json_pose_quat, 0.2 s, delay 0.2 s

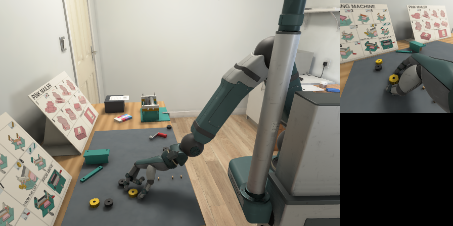R -39 552 23, -56 43 -71, 59 81 2, 28, tips 16 18 124, 15 78 125, 7 44 74. Base. Camera -587 459 527, 92 -3 -39, -3 -100 1
{"arm": {"position": [-0.039, 0.552, 0.023], "rotation": [0.362, -0.284, -0.879, -0.128], "gripper": 0.028, "thumb": [0.016, 0.018, 0.124], "index": [0.015, 0.078, 0.125], "middle": [0.007, 0.044, 0.074]}, "base": [0.000, 0.000, 0.000]}

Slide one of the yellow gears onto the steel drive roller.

{"arm": {"position": [-0.038, 0.552, 0.022], "rotation": [0.361, -0.284, -0.879, -0.129], "gripper": 0.006, "thumb": [0.015, 0.032, 0.125], "index": [0.016, 0.061, 0.125]}}
